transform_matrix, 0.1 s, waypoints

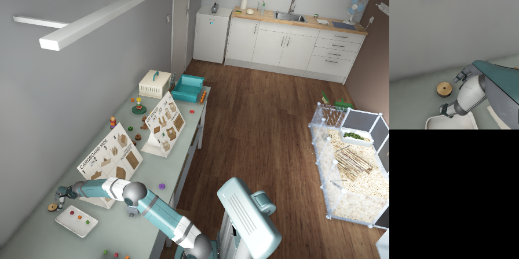R 780 -306 839, 44 26 -86, 50 -87 -1, 42, tips 15 8 124, 15 86 125, 7 43 74. Base. Camera 159 619 2074, -5 -80 -60, -100 1 8
matrix: 0.744 0.498 0.445 0.780 0.424 -0.867 0.261 -0.306 0.516 -0.006 -0.857 0.839; gripper: 0.042; thumb: 0.015 0.008 0.124; index: 0.015 0.086 0.125; middle: 0.007 0.043 0.074
base: 0.000 0.000 0.000

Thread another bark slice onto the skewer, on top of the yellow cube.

matrix: 0.744 0.502 0.442 0.815 0.431 -0.865 0.256 -0.316 0.510 0.000 -0.860 0.811; gripper: 0.043; thumb: 0.015 0.007 0.124; middle: 0.007 0.044 0.073
